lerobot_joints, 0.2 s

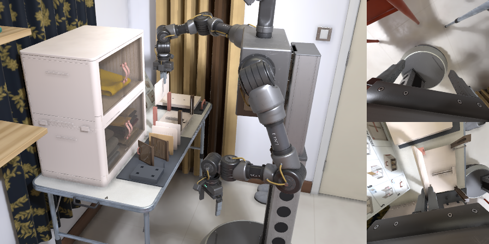R joints 97 49 -119 63 -71 15 24, 571 -533 257, 0 0 -100, -99 14 0, 4. L joints -29 9 -17 118 1 -88 58, 209 210 -10, 0 -1 -100, 65 -76 1, 110. Torso joints 800. Base. Camera 122 1481 1006, 14 -89 -44, -99 -17 2
{"right_j1.pos": 97.4, "right_j2.pos": 48.6, "right_j3.pos": -119.0, "right_j4.pos": 63.0, "right_j5.pos": -71.0, "right_j6.pos": 14.9, "right_j7.pos": 23.7, "right_grip.pos": 4, "left_j1.pos": -28.7, "left_j2.pos": 8.9, "left_j3.pos": -16.7, "left_j4.pos": 117.7, "left_j5.pos": 1.5, "left_j6.pos": -87.5, "left_j7.pos": 58.1, "left_grip.pos": 100, "t1.pos": 799.7, "forward.pos": 0.0, "left.pos": 0.0, "turn_left.pos": 0.0}

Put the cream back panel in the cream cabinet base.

{"right_j1.pos": 96.9, "right_j2.pos": 48.5, "right_j3.pos": -118.9, "right_j4.pos": 62.9, "right_j5.pos": -70.5, "right_j6.pos": 14.8, "right_j7.pos": 23.7, "right_grip.pos": 0, "left_j1.pos": -28.7, "left_j2.pos": 8.9, "left_j3.pos": -16.7, "left_j4.pos": 117.7, "left_j5.pos": 1.5, "left_j6.pos": -87.5, "left_j7.pos": 58.1, "left_grip.pos": 100, "t1.pos": 799.7, "forward.pos": 0.0, "left.pos": 0.0, "turn_left.pos": 0.0}
